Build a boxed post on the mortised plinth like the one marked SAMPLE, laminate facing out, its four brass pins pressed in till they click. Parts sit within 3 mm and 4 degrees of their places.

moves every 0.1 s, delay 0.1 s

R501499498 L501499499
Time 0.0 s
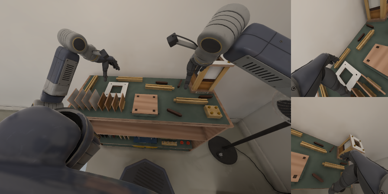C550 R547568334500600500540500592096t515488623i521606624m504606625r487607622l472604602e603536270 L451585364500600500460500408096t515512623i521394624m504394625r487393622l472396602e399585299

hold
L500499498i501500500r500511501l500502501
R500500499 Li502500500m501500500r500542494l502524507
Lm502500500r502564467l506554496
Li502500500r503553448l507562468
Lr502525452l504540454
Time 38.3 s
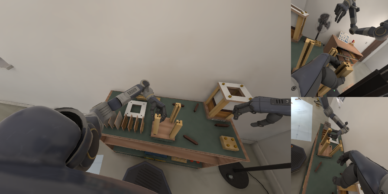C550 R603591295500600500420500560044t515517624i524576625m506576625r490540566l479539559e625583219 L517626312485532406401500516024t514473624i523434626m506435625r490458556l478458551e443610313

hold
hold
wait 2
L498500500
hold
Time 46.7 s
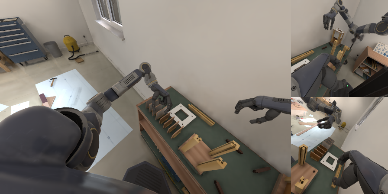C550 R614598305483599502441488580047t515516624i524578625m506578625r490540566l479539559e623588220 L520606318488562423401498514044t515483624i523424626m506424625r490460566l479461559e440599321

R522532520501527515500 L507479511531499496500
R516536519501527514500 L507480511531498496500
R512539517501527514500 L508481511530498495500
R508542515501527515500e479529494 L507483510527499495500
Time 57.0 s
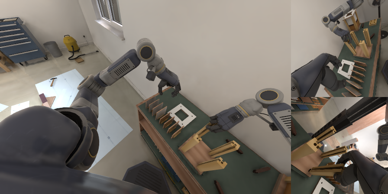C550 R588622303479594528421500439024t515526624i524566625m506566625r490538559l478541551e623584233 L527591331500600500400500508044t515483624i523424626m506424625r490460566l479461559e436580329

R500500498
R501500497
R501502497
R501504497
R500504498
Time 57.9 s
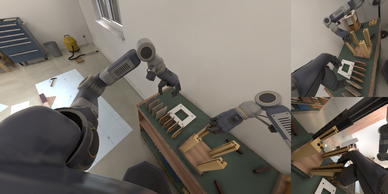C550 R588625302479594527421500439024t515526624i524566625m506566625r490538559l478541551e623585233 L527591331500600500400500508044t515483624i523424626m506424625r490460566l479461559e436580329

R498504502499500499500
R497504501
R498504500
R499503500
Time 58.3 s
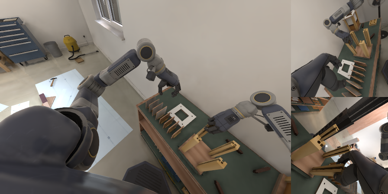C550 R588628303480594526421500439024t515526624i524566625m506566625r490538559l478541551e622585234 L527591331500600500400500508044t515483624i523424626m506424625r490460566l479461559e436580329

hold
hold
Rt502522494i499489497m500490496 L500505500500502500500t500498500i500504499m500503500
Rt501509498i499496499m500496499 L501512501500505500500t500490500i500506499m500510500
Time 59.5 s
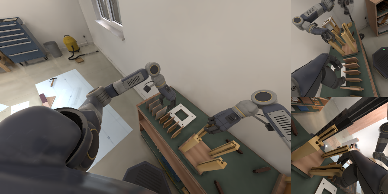C550 R588625303480594526421500439041t515518624i524574625m506574625r490538561l478540553e623584234 L530623334499600499415500552026t515473624i523431625m506434625r490460566l479461559e442594324

R521473476497510500500l500500502e511477474 L504549504501521499500t500501500i500501500m500499500r500500501e522508499
R531480465496514500500e510477459 L504546503501519500500e524507499
R536483460495516500500l501500502e506479455 L503539502501513500500t500504501e520506498
R536484460495517500500r500501501e501486457 L501531501501507500500e514505497
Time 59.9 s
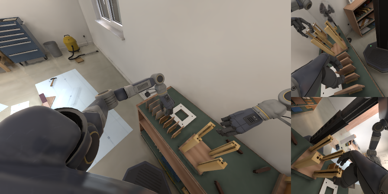C550 R599612291485596524411498454044t515517624i524576625m506576625r490539565l478540557e628571217 L533648336499600500437500578021t515471624i523434625m506435625r490460566l479461559e453599323

R534484460495518500500r500501501l501500502e499480458 L499522500500504500500e508503498
R533483461494518500500r500501501e496475460 L498514500e505503499
R532483460494519500500e493482463 L499506500
R531483459494520499500e490486463
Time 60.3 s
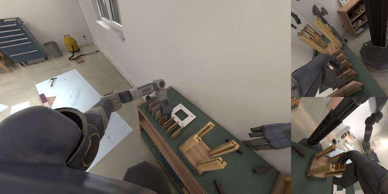C550 R614606276490597520403495477044t515517624i524576625m506576625r490540566l479539559e627564202 L533657337499600499442500581023t515472624i523434625m506435625r490460566l479461559e455600323

R530483457493521499500e489486466
R529484456492523500500e487488469
R527483456493524500500e484488468
R524483455493525499500e482486469
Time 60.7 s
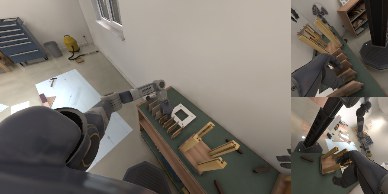C550 R629599257496599512401495511044t515517624i524576625m506576625r490540566l479539559e621558186 L533657337499600500441500581023t515472624i523434625m506435625r490460566l479461559e455600323

R521485458492524499500e483485475
R517487464493521500500e486489481
R511490475495515500500e490491488
R506494485497509500500
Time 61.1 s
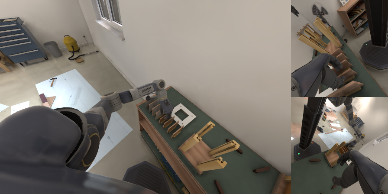C550 R639593239499600502411498546044t515517624i524576625m506576625r490540566l479539559e614552174 L533657337499600500441500581023t515472624i523434625m506435625r490460566l479461559e455600323

R502497493
R499498498499501499500
hold
hold
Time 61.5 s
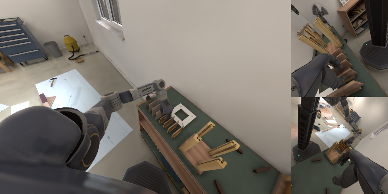C550 R641591235500600499416500554044t515517624i524576625m506576625r490540566l479539559e612550172 L533657337499600500441500581023t515472624i523434625m506435625r490460566l479461559e455600323

hold
hold
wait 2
R498499500 L499508500500500499500t500495500i500504500m500504500
L499515501501500499500
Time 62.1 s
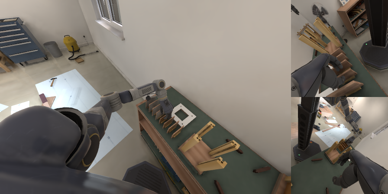C550 R641591235500600499416500554044t515517624i524576625m506576625r490540566l479539559e612550172 L533657337500600500441500581023t515472624i523434625m506435625r490460566l479461559e455600323

L498516500i500504500m500504500
L498513499t500496500i500504500m500504500
L499507500t500497500i500504500m500504500
Lt500497500i500504500m500504500
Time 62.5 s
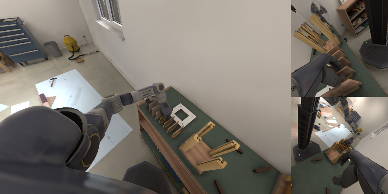C550 R641591235500600499416500554044t515517624i524576625m506576625r490540566l479539559e612550172 L533664338500600500441500581012t515467624i523439625m506440625r490460566l479461559e456602322

Lt500496500i500504500m500505500
Li500504500m500504500
Lt500496500i500504500m500505500
Lt500501500i500505500m500499500
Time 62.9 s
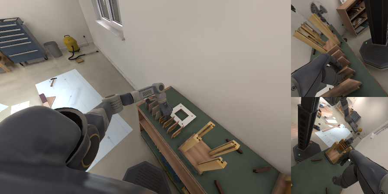C550 R641591235500600499416500554044t515517624i524576625m506576625r490540566l479539559e612550172 L533664338500600500441500581005t515464625i523444625m506444626r490460566l479461559e456602322

Lt500498500i500501500m500501500
L498500499t500491497i499502499m500504498r500500499
Lt501484494i499505497m499507496r500500497l501500497
L499499499t502481493i498507497m499508496
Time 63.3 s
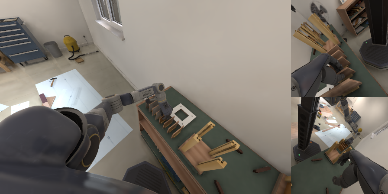C550 R641591235500600499416500554044t515517624i524576625m506576625r490540566l479539559e612550172 L533664338500600500441500581003t515463625i523445626m507445626r490460566l479461559e456602322

L499493499t502483494i499508497m499508496r500500497
L500485500m500509496r500500497l500500498
L502475500500497499500l500500498
L505466500500494499500i498508497r500500497l500499498e495488506
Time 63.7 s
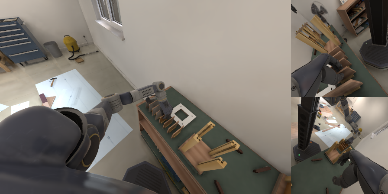C550 R641591235500600499416500554044t515517624i524576625m506576625r490540566l479539559e612550172 L533659338500600500441500581002t515462624i524445625m507445625r490460562l479461556e456602322

L510457502500489500500e496485508
L516451502500484500500r500500497l500499498e499485509
L519448502500481500500e501485509
L519447502500481500500e503481510
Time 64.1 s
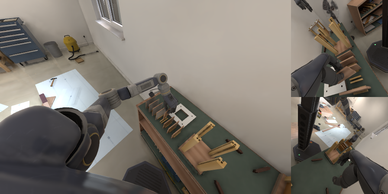C550 R641591235500600499416500554044t515517624i524576625m506576625r490540566l479539559e612550172 L539640339500600501426500568002t516462624i524445625m507445625r491460559l479460553e454597325

L519448501500481500500r499499498l500499498e505479510
L520448500500480499500e507478510
L522450496500479499500e510477510
L525452491499478500500r500498499e514476509
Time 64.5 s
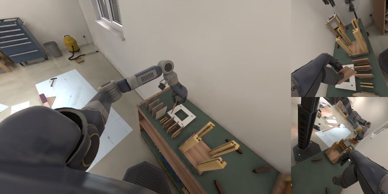C550 R641591235500600499416500554044t515517624i524576625m506576625r490540566l479539559e612550172 L550614339500600501408500539002t516462624i523445625m507445625r490459557l478459551e457585331

L529457484500477500500e518475507
L532463477500476499500e522475505
L534471469500476499500
L534479463500476500500
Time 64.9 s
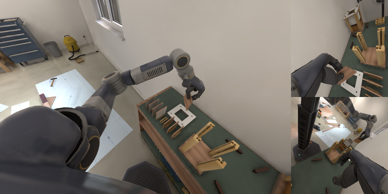C550 R641591235500600499416500554044t515517624i524576625m506576625r490540566l479539559e612551172 L565598330500600501400500504002t516462624i523445625m507445625r490457556l478459551e466574333

L534487459500478500500
L534493457500479499500e540482492
L533498456500480499500e544483487
L531500456499481500500e548485481
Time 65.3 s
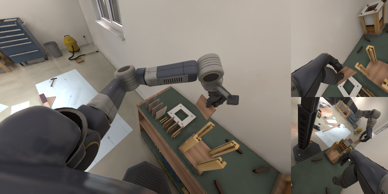C550 R641591235500600499416500554044t515517624i524576625m506576625r490540566l479539559e612550172 L579594314500600501403500475002t516462624i523445625m507445625r490457556l478459551e480567331

L531500455499481500500
L531501456500482499500
L526504462501484499500
L520508471500488499500
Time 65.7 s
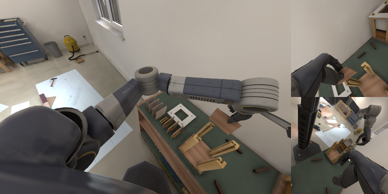C550 R641591235500600499416500554044t515517624i524576625m506576625r490540566l479539559e612550172 L595596293499600501415500447002t516462624i523445625m507445625r490457556l478459551e505562318

L511510483500493499500
L502511494500497500500
L498507499
hold
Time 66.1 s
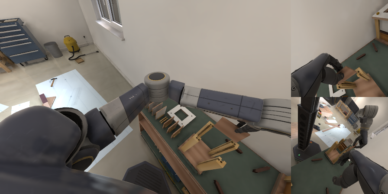C550 R640591235500600499416500554044t515517624i524576625m506576625r490540566l479539559e612550172 L598600289499600501419500442002t516462624i523445625m507445625r490457556l478459551e510563314

hold
hold
L499500498
L499502499502501500500e501496499
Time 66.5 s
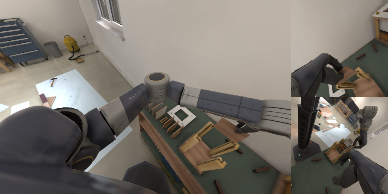C550 R641591235500600499416500554044t515517624i524576625m506576625r490540566l479539559e612550172 L598600289499600501419500442002t516462624i523445625m507445625r490457556l478459551e510563314

L499504499504501500500
L499504499504501500500
L499505499503501501500
L500504499502501501500
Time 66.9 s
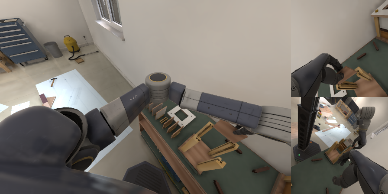C550 R641592235500600499416500554044t515517624i524576625m506576625r490540566l479539559e612551172 L599603288499600506418502443002t516462624i523445625m507445625r490457556l478459551e511563313

L499504499
L498504499
L498503500
L498502500
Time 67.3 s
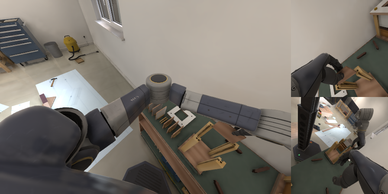C550 R641592235500600499416500554044t515517624i524576625m506576625r490540566l479539559e612551172 L599605288498600507417502444002t516462624i523445625m507445625r490457556l478459551e511564312

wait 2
L499499499
hold
L498502499
L498509500
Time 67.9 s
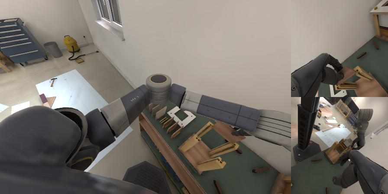C550 R641592235500600499416500554044t515517624i524576625m506576625r490540566l479539559e612551172 L599606288498600507417502444002t516462624i523445625m507445625r490457556l478459551e511565313

L498518500
L498527500500499499500
L498534500499499498500e496519501
L498537500496500497500e492520504
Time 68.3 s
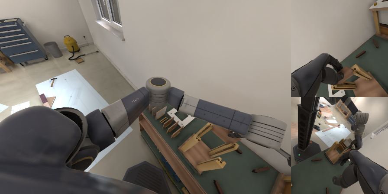C550 R641592235500600499416500554044t515517624i524576625m506576625r490540566l479539559e612551172 L599616288499600506418503443002t516462624i523445625m507445625r490457556l478459551e510571313

L498538501496500497500e491522503
L498538500498500498500e495519499
L498538499
L499538499
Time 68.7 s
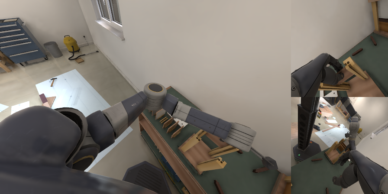C550 R641591235500600499416500554044t515517624i524576625m506576625r490540566l479539559e612550172 L599630289502600502418503443002t516462624i523445625m507445625r490457556l478459551e507577313

L499539499
L499538500t503484494e500516492
L498534500e500513493
L498528499e500512493
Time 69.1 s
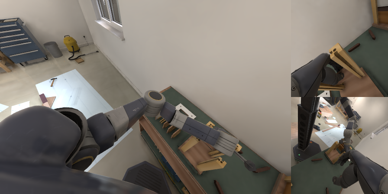C550 R641591235500600499416500554044t515517624i524576625m506576625r490540566l479539559e612550172 L599650289502600502418503443002t516462624i523445625m507445625r490457556l478459551e506587310

L498521499
L499512500
L499506499
hold
